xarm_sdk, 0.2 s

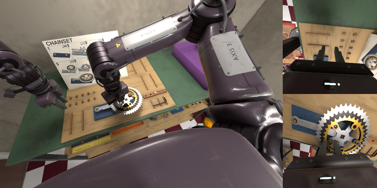R 392 5 946, 0 0 -100, 39 -92 0, 22. L 464 269 970, 0 0 -100, 100 0 0, 30. Base. Camera 123 -22 1389, 53 -19 -83, -33 -94 0
right.set_servo_cartesian([391.6, 5.5, 946.1, -180.0, 0.2, 22.9])
right.set_gripper_position(169)
left.set_servo_cartesian([463.7, 268.8, 969.7, -179.8, 0.0, 90.1])
left.set_gripper_position(233)
base.move(0.0, 0.0, 0.0)

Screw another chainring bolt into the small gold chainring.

right.set_servo_cartesian([392.4, 5.6, 947.5, -180.0, 0.2, 23.0])
right.set_gripper_position(208)
left.set_servo_cartesian([463.8, 269.0, 969.7, -179.8, 0.0, 90.1])
